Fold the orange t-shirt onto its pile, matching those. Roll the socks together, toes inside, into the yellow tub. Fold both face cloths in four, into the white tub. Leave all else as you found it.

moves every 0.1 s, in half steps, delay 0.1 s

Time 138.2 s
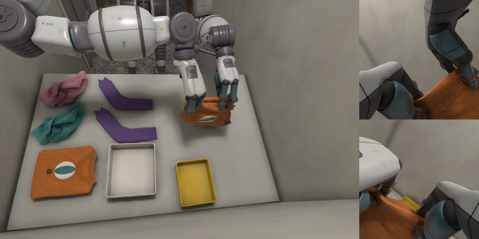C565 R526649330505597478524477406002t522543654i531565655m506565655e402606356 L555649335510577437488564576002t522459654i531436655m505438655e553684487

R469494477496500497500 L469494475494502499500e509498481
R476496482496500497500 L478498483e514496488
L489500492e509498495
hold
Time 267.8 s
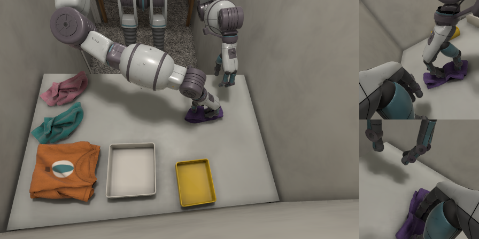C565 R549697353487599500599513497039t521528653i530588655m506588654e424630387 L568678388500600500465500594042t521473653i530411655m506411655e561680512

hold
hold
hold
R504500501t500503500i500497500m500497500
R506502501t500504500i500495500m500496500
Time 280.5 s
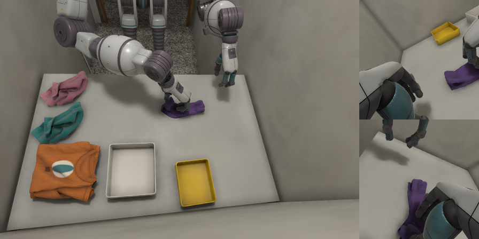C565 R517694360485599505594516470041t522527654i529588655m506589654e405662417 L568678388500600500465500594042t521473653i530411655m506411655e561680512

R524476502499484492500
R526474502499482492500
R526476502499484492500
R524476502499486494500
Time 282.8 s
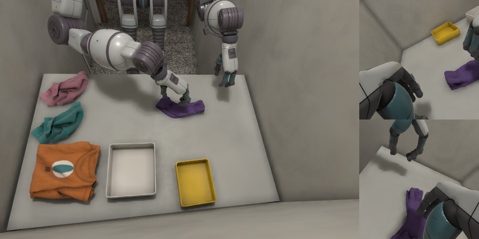C565 R514686362498600500596502472058t521519654i530597655m506597654e396664421 L568678388500600500465500594042t521473653i530411655m506411655e561680512

R471514506497520493500
R477516505497520495500
R481516503499518496500
R488516502499516496500
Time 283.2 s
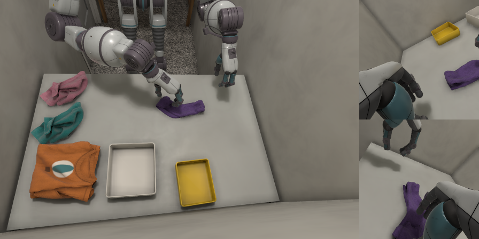C565 R509688363502600499592498461058t521519654i530597655m506597654e390667429 L568679388500600500465500594042t521473653i530411655m506411655e561680512

R494518501499514496500
R498520502
R500522502498502498500
R500522500
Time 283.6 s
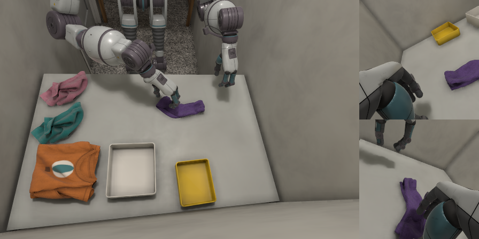C565 R506692363505600498587495451058t521519654i530597655m506597654e388670435 L568678389500600500465500594042t521473653i530411655m506411655e561680512

R500524500498500498500
R500524500
R500522500
R500516500498500500500
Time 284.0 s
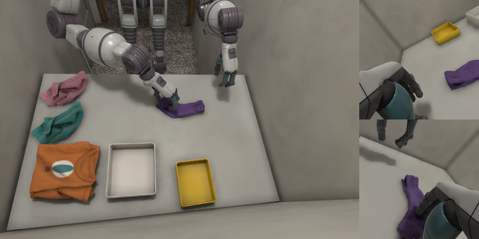C565 R506697363506600497587493451058t521519654i530597655m506597654e388671437 L568678388500600500465500594042t521473653i530411655m506411655e561680512

R500514500
hold
R500504500500500498500
R500500500
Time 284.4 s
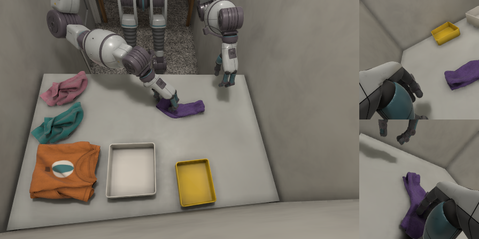C565 R506700363506600496587492451058t521519654i530597655m506597654e388671439 L568678388500600500465500594042t521473653i530411655m506411655e561680512

hold
hold
Rt500504500i500498500m500498500
R500500500498500500500t500507500i500495500m500495500
R500500500498500498500i500495500
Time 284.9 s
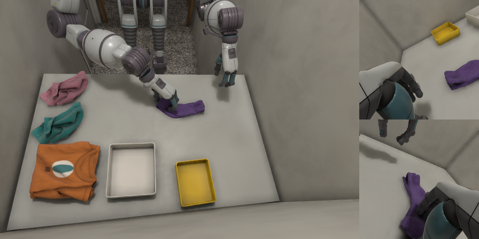C565 R506700363507600496587492451057t521520654i530597655m506597654e387671439 L568678388500600500465500594042t521473653i530411655m506411655e561680512

Rt500505500i500495500m500495500
R500500500498500498500t500505500i500495500m500495500
R500500500498500498500i500495500m500495500
R498500502498500498500t500505500i500495500m500495500
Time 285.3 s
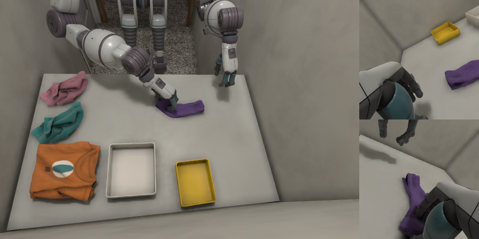C565 R507700363509600495586490451043t522527654i529590655m506590654e387672440 L568678388500600500465500594042t521473653i530411655m506411655e561680512

R498498500498500498500t500505500i500495500m500495500
R500500500498500498500t500505500i500495500m500495500
R500500500498500498500t500505500i500495500m500495500
R500500502498500498500t500505500i500495500m500495500
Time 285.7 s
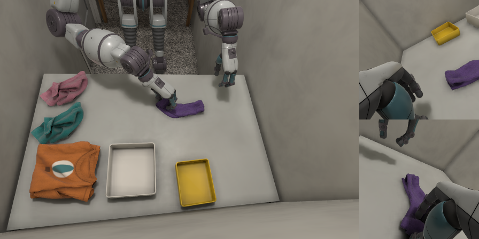C565 R506700363510599494586488451031t522533654i529583655m506584654e386672441 L568678389500600500465500594042t521473653i530411655m506411655e561680512

R500498500498500498500t500506500i500494500m500495500
R500500500t500506500i500494500m500495500
R500500500498500498500t500506500i500494500m500495500
R500500500499500496500t499506500i500494500m500495500
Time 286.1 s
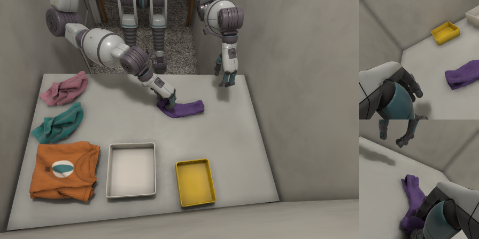C565 R507700363512599493586486451019t522538654i529577655m506578655e385672441 L568678389500600500465500594042t521473653i530411655m506411655e561680512

Rt499506500i500494500m500495500
Rt500506500i500493500m500494500
R498502502498500498500t500507499i500493499m500494499
Rt500508499i500491499m500494500
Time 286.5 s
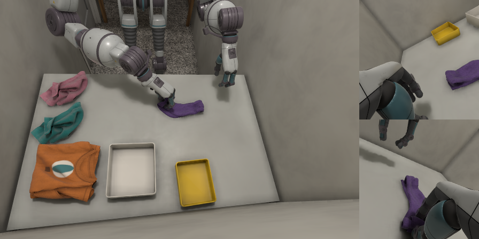C565 R507699363514599492586484451007t521544654i529571655m506572655e385672442 L568678389500600500465500594042t521473653i530411655m506411655e561680512

R498500500498500498500t500504499i500496499m500494500
Ri500496498m500493499
R500502500i500497498m500492498
Rt502519495i500488496m501496497
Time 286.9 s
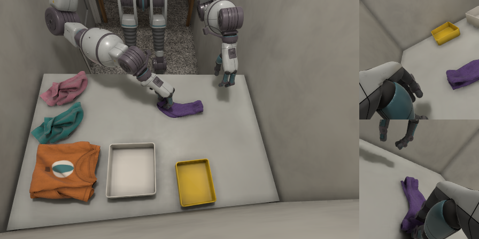C565 R506699363515598491586483451003t521543655i530567656m505567656e384672443 L568678389500600500465500594042t521473653i530411655m506411655e561680512

Rt503530491i499483494m501494496
R500500500t504538486i499478491m501491495
hold
hold
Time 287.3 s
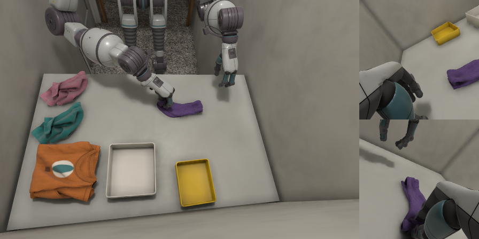C565 R506700363515598491586483451001t521544655i529565656m506565655e384672443 L568678388500600500465500594042t521473653i530411655m506411655e561680512

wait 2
R502498498503500505500
R502496498505500509500
R505496497506500511500
R505498497508500513500
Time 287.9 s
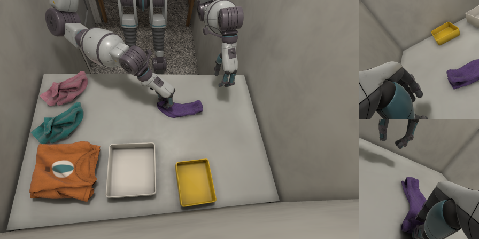C565 R507699363513599492586485451001t519544655i527565655m505565655e385672441 L568678389500600500465500594042t521473653i530411655m506411655e561680512

R507492495510500516500
R507492497509500518500
R507492495511500520500
R507494495513500522500
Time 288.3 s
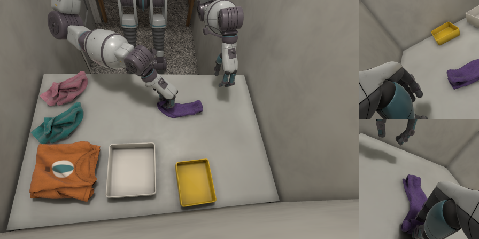C565 R507698363503600498587496451001t519544655i527565655m505565655e390670435 L568678388500600500465500594042t521473653i530411655m506411655e561680512

R511490494514500524500
R511492494516500527500
R513494494516500529500
R513496494518500531500
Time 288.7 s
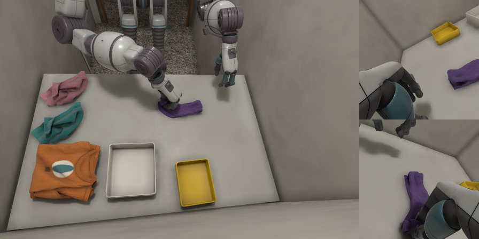C565 R508697362485599509586517451001t519544655i527565655m505565655e399667425 L568678388500600500465500594042t521473653i530411655m506411655e561680512

R513498492517500533500
R513500492519500533500e562458437
R513502492519500533500e553446431
R513500492518500531500e547438430
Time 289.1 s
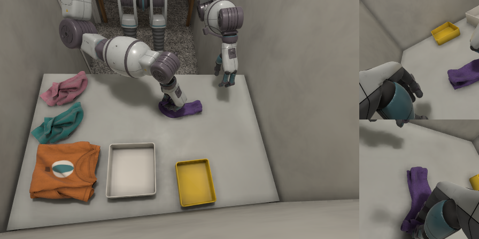C565 R510696362464591521579542455001t519543655i527565655m505564654e412660414 L568678389500600500465500594042t521473653i530411655m506411655e561680512

R511500492516500529500e546440436
R511502494516500527500e547442444
R509504493514500526500e546444450
R511500494512500524500e545444456
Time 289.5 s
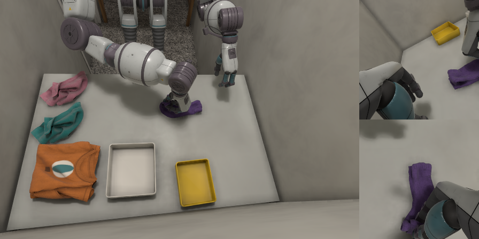C565 R511696361447580530569561461001t519543655i527565655m505564654e422648401 L568679388500600500465500594042t521473653i530411655m506411655e561680512

R509502493511500520500e542450464
R509502495511500518500e539456470
R507502495510502516500e536462475
R507504497508502513500e533470483
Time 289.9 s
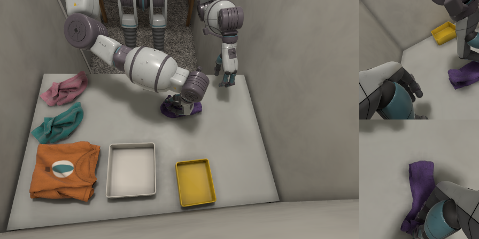C565 R513696360434565537557576468000t519543655i527564655m505564654e431637393 L568678388500600500465500594042t521473653i530411655m506411655e561680512

R505500497506500511500
R505498497505500509500e528476490
R504500501503500507500
R500500498
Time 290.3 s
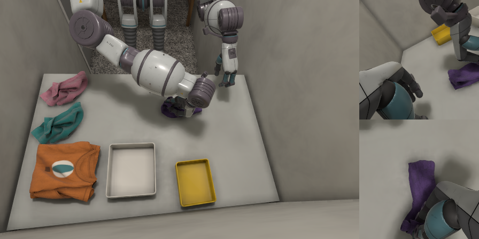C565 R514696359429557541550582472000t519543655i527564655m505564654e437632390 L568678388500600500465500594042t521473653i530411655m506411655e561680512

hold
hold
hold
R500500498497500495500e487496494
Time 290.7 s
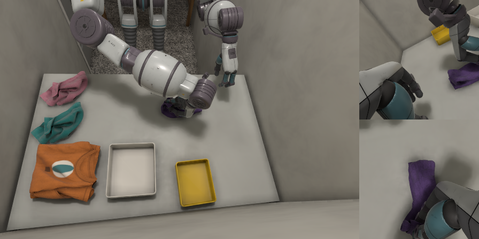C565 R514696359428556541548583472000t519543655i527564655m505564654e438631389 L568679389500600500465500594042t521473653i530411655m506411655e561680512

R500502498495500491500t504528490i502485494m501496497e475494490
R498500498494500489500t503511495i502501499m501505499e469492489
R498502498494500487500t502500498i502504498m500510500e469492491
R500502498494500487500t501499498i501509499m500510501
